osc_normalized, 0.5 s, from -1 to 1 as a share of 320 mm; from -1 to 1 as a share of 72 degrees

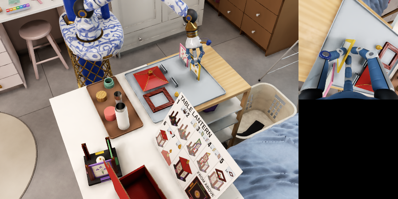R 533 439 116, 37 -1 -93, -2 -100 1, 15, tips 0 -13 147, 14 8 147, -14 9 146. Base. Camera 1507 -288 1195, -60 27 -75, 45 89 -4

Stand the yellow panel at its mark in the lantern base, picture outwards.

[0.000, 0.000, 0.000, 0.000, 0.000, 0.000, 0.92, 0.000, 0.000, -0.002, -0.017, -0.011, 0.002, -0.002, 0.002, 0.002, 0.000, 0.000, 0.000]
